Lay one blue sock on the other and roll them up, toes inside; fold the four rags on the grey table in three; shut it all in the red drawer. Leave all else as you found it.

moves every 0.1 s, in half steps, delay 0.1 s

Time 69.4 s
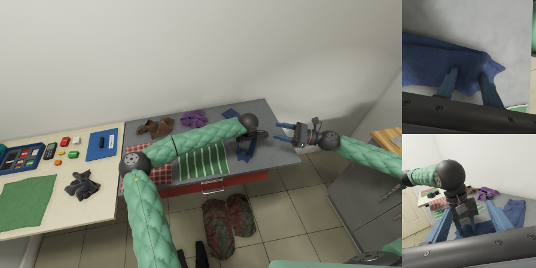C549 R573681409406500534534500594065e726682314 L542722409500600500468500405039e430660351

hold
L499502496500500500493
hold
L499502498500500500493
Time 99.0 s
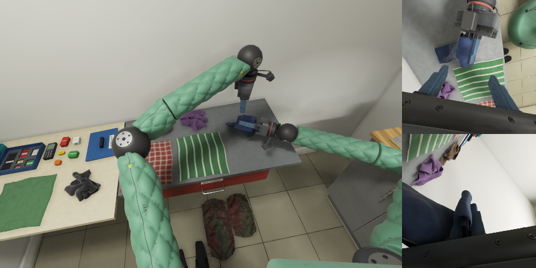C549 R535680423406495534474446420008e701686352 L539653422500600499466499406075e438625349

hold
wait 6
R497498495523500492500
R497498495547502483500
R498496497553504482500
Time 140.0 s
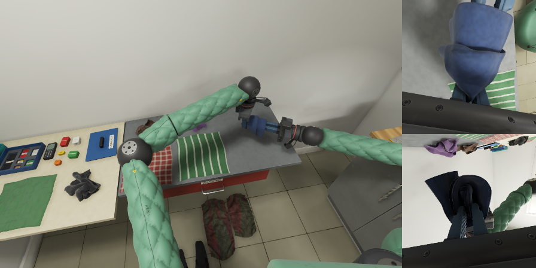C549 R559678415406496533467506406013e718668333 L541684421500600500467500406010e435641352

R519498489
R519498489
R518500491
R518498491501500502500
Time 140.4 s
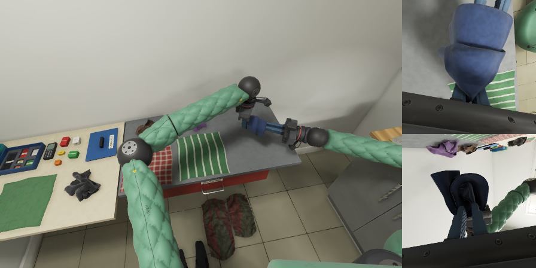C549 R564678413406496533467506406013e721667328 L541684421500600500467500406010e435641352

R519498489
R518498491
R510496493
hold
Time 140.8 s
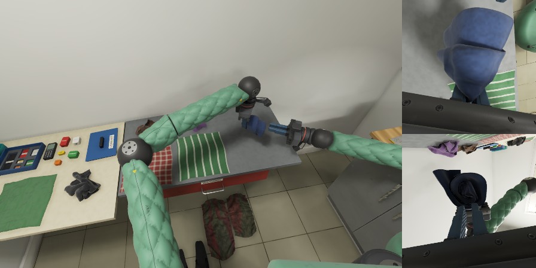C549 R568678412406495533466506406013e723666323 L541684421500600500467500406010e435641352

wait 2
L499496498
hold
R500498500499502498500
R501498509496506498500
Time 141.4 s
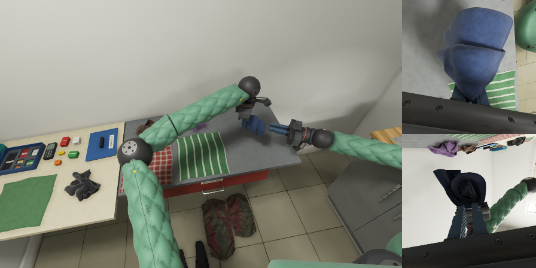C549 R568679412406495533466506406013e723666323 L541684421500600500467500406010e435641352

R507500522496508498500
R513504534494512494500
R518504545491516494500
R523506557490522492500
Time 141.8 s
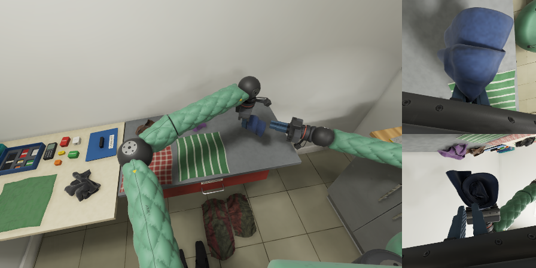C549 R570680418409500541459503409013e723666323 L541684421500600500467500406010e435641352

R531510564486526490500
R539512570482528488500
R548514576481530486500
R554516574478532486500e491496518 Le512508507
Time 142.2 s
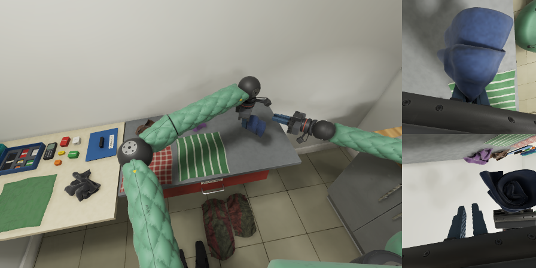C549 R578683433419512557442497418013e722665325 L541684421500600500467500406010e435641352

R562520574476534485500
R569524572473536484500
R577522564470536484500
R583524555466538482500
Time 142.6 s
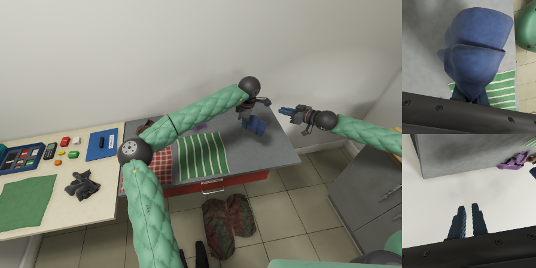C549 R593688450438533571423491437013e721664327 L541684421500600500467500406010e435642352

R584522543464536483500
R583520531463534484500
R584518521460532483500
R580514509460530483500
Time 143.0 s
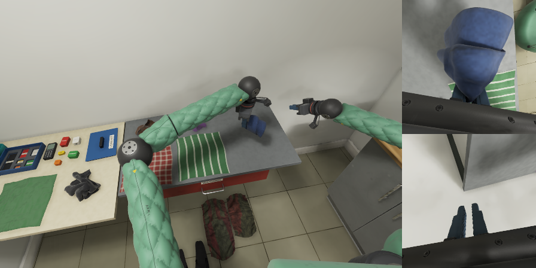C549 R612694460463560571408487463013e720662329 L541684421500600500467500406010e435642352

R577510497461526485500e487486521
R572506486460524486500e488484518
R568500476458522487500 Le509504503
R559496470459520489500
